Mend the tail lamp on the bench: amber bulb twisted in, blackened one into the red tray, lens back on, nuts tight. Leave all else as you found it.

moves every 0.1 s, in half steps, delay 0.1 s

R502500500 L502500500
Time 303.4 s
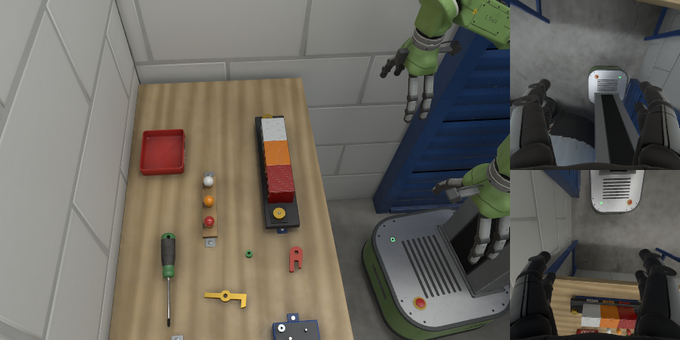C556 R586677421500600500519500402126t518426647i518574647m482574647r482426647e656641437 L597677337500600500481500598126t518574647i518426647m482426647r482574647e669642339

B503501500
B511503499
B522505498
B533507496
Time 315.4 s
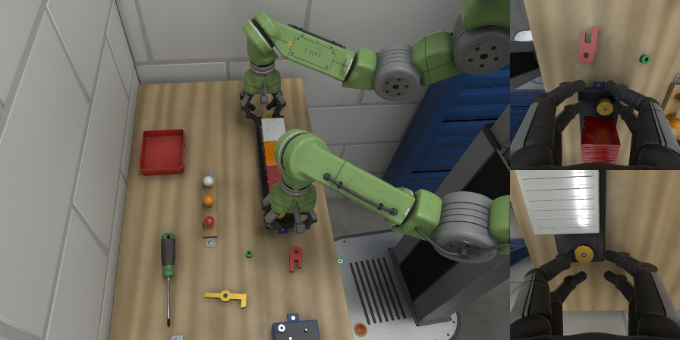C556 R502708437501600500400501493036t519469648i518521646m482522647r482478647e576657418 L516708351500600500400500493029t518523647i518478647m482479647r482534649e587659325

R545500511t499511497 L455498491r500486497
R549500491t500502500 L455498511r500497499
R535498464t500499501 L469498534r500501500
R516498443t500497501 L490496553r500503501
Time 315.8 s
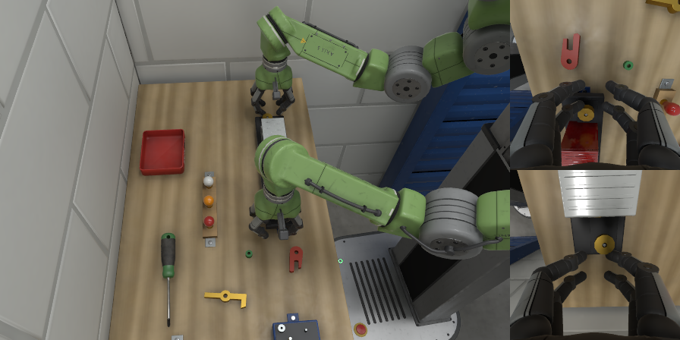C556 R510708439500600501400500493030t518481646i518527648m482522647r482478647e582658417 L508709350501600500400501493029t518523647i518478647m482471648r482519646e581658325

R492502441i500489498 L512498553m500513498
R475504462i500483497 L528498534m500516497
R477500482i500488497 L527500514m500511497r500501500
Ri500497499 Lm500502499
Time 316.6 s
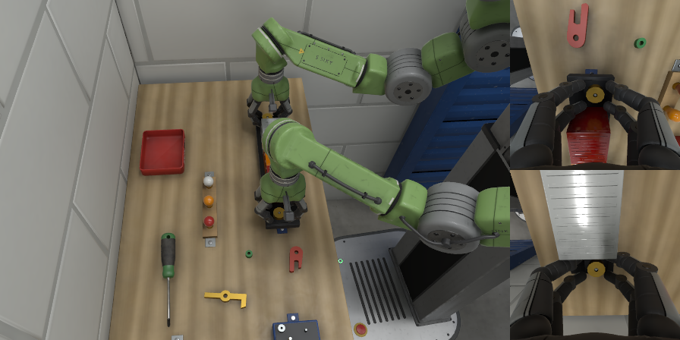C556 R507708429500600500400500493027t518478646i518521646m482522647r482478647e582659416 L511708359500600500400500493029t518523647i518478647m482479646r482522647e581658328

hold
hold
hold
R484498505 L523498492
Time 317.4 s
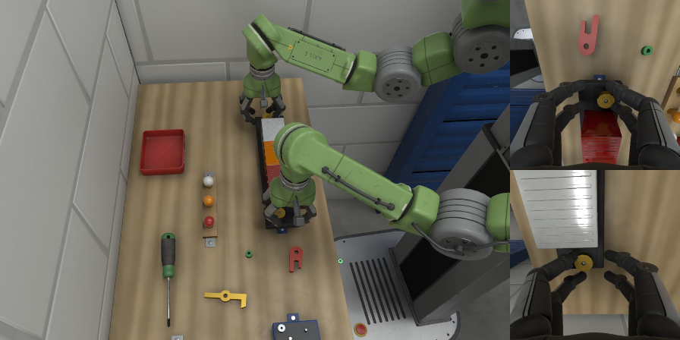C556 R502709434502600499400502494039t520467648i518522646m482522647r482478647e576658417 L516708354499600500400499494029t518523647i518478647m482478647r482536649e586659326

R529498536t499515498 L470502466r500482497
R545500511t499511498e543500491 L455498491r500486497
R547498489t500502499e547500487 L455498511r500497499
R535498462t500498500e539502485 L471498534r500502501
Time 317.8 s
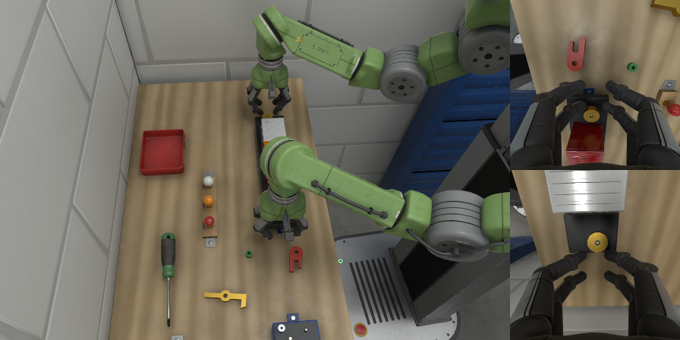C556 R508708440500600500400500493024t518481646i518522646m482522647r482478647e580658418 L509708349500600500400500493029t518523647i518478647m482478647r482518646e583658325

R516500445e521502487 L492498552r500504501
R494504443i500490498 L512498553m500512498
R471502464i500483497 L530498532m500516497
R455498489i500487497 L547498509m500512498
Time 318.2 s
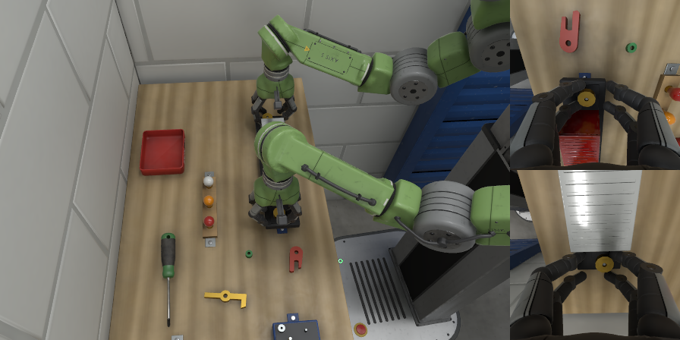C556 R509708431500600501400500494032t518479646i518526647m482522647r482478647e584658415 L509708358500600500400500494029t518523647i518478647m482475647r482522647e578657328

R455498507i500497499 L551498490m500502500
R472498532i500501501 L535500464m500498501
R490496553i500503501 L514500445
R512496557 L492504443r500489498
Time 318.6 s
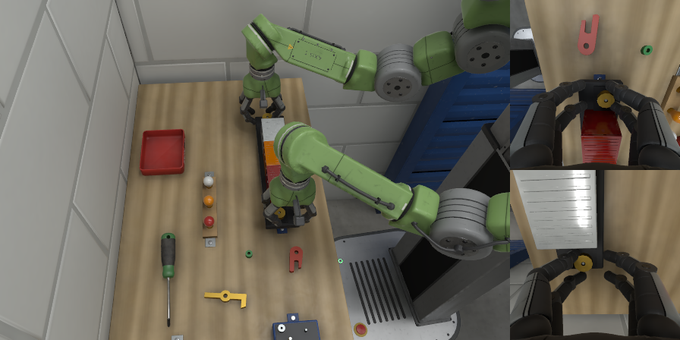C556 R502709433502600499400501494037t520468648i518520646m482522647r482478647e576657417 L516708355499600500400499494029t518523647i518478647m482480647r482535649e586659326

R529498538t498514497 L472504466m500499500r500483497
R545500511t499511498 L455500491r500486497
R549500491t500502500 L453498509r500497499
R535498464t500499501 L470498532r500501501
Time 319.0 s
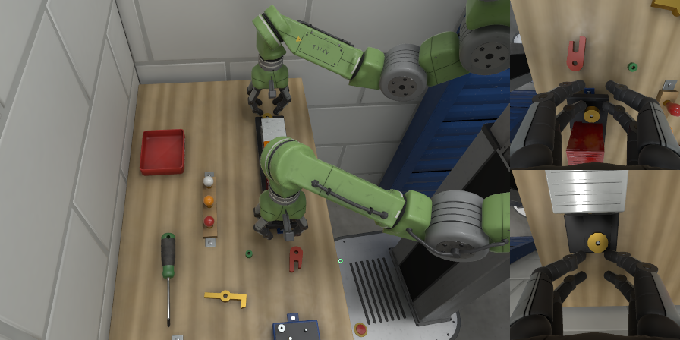C556 R508708440500600500400500493025t518481646i518522646m482522647r482478647e580657418 L509708349500600500400500493029t518523647i518478647m482478647r482519646e583658325

R516498443t500497501 L492496552r500504501
R492502441t500498500i500490498 L514498553m500512498
R471502464i500483497 L532498534m500516497
R455500489i500487497 L547500511m500513497
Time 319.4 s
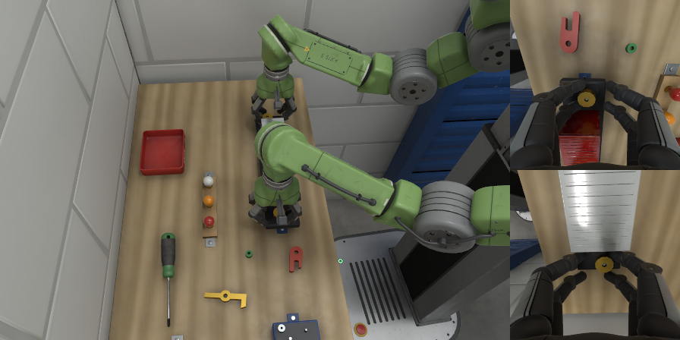C556 R509708431500600501400500494031t518478647i518526647m482522647r482478647e584658415 L509708357500600500400500494029t518523647i518478647m482474647r482522647e579657328

R455498509i500497500 L549498489m500503500
R471496534i500502501 L535498462m500498501
R490496553 L514500445
R512496555t498509498 L492504445r500488498
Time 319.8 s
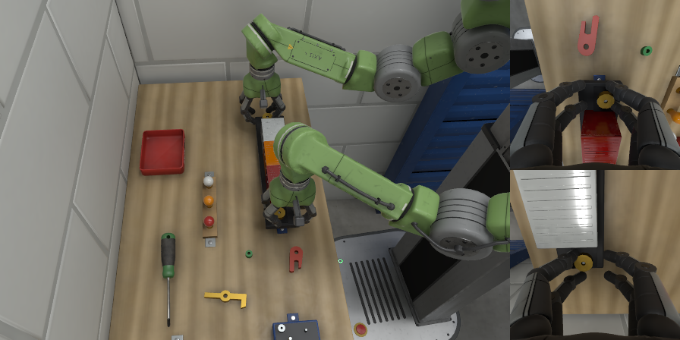C556 R502708434502600499400502494037t520467648i518520647m482522647r482478647e576658417 L516708354499600500400499494029t518523647i518478647m482480646r482536649e586659326

R529498536t498515498i500501500 L472502466r500483497
R545500511t499511498 L455498491r500486497
R549500489t500502500 L455498511r500497499
R535498462t501498500 L469498534r500502501
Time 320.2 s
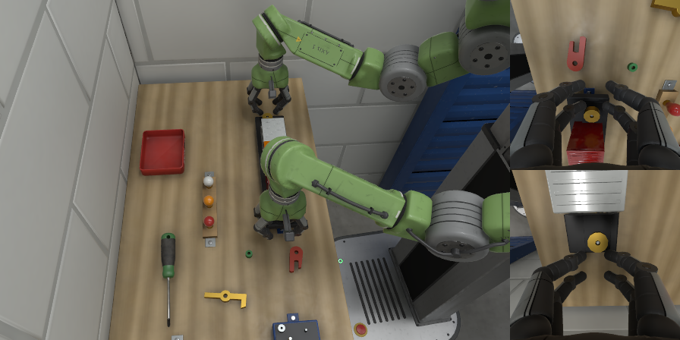C556 R508708440500600500400500493024t518481646i518522647m482522647r482478647e580658418 L509708349500600500400500493029t518523647i518478647m482478647r482519646e583658324

R516498445e521498487 L490498551
R492502443i500489498e498498494 L512498551m500512498
R471502464i500483497e474498500 L532498532m500517497r500501500
R457500489i500487497e458496505 L547500509m500513497
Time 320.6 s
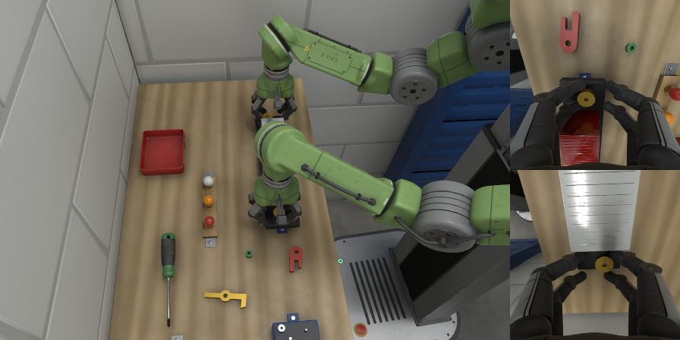C556 R509708431500600501400500494031t519479646i518526647m482522647r482478647e584658415 L509708358500600500400500494029t518523647i518478647m482474647r482522647e578657328

R455498509i500497499e453494509 L551500490m500503499
R469498534i500502500e465492514 L537498465m500498501e525508488
R490496551e483498509 L516500445e522504479
R512496555e505498510 L492504443r500488498e511502485
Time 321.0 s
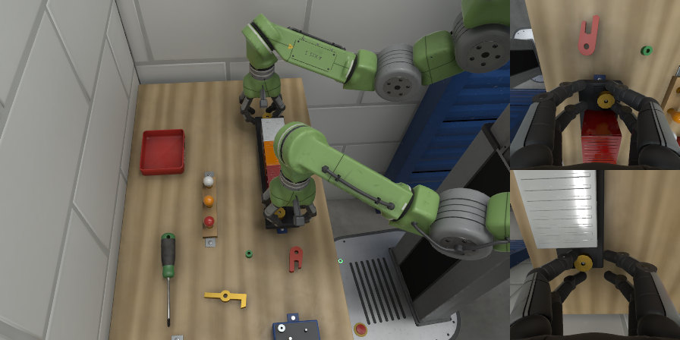C556 R502708433502600499400501494037t521467648i518520646m482522647r482478647e576657417 L516707354499600500400499494029t518523647i518478647m482480646r482536649e586659326

R529498536t498514498 L470504466m500499500r500482497
R543500511t498511498 L455500491r500486497
R549500491t499503500 L453498511r500497499
R535498464t500499500 L469498534r500502500
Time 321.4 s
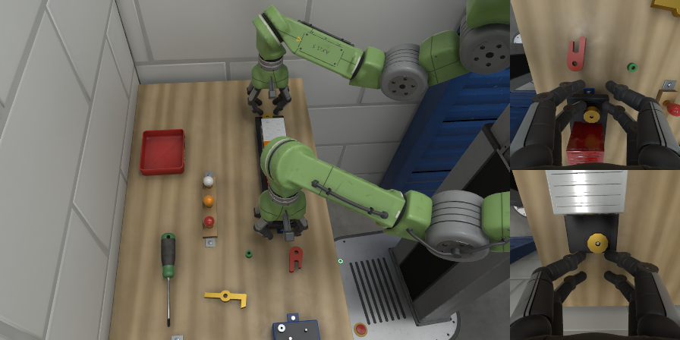C556 R508708439500600500400500493025t518481646i518522646m482522647r482478647e580657418 L510708349500600500400500493029t518523647i518478647m482478647r482518646e583658324

R516498445 L490496551r500504501
R492502443t501498500i500489498 L514496553m500512498
R473504464i500484497 L532498532m500517497
R457500489t500499500i500487498 L540498505m500512497
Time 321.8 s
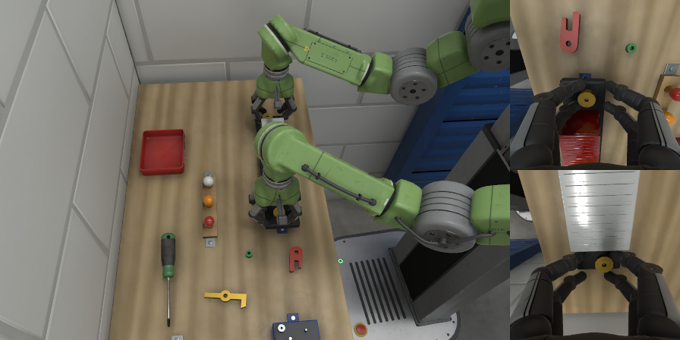C556 R509708431500600501400500494031t519479646i518526647m482522647r482478647e584658415 L509708358500600500400500494029t518523647i518478647m482475647r482522646e579657328

R455498509i500497500 L538500479m500502500
R469496534i500501501 L532500450m500498501
R488496551i500503501 L519500435
R512496555t498509498 L487502461r500490498
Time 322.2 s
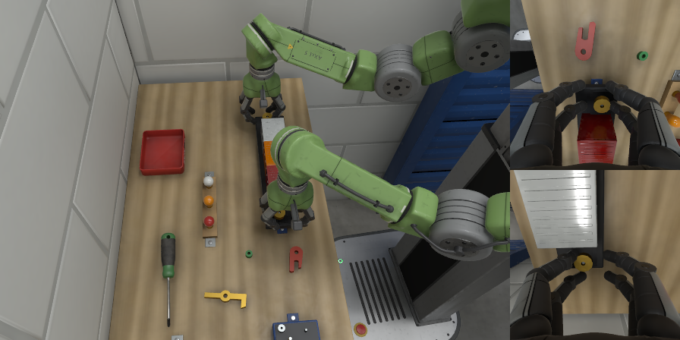C556 R502708433502600499400502494037t520467648i518520646m482522647r482478647e576657417 L515708352499600500400499493029t518523647i518478647m482479646r482531648e586659325

R531498536t498515498 L451500511r500491498
R545502513t499510498i500501500 L448500548r500497500
R545502491t500502500 L476500558r500500501
R535500464t501498500 L518496533m500508498r500501500
